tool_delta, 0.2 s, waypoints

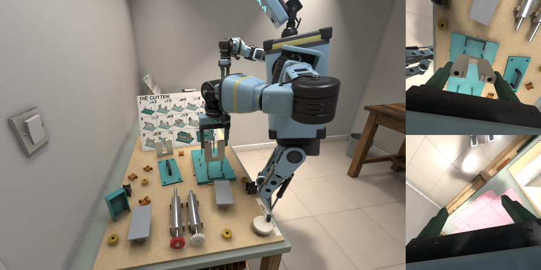R 145 215 1318, 0 100 0, -36 0 -93, 110. L 34 354 652, 0 100 0, -99 0 -15, 82. Base. Camera 1359, -1 43 90, 100 3 0

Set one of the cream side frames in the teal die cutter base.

R500500500 L500500531500500500488 B500500500
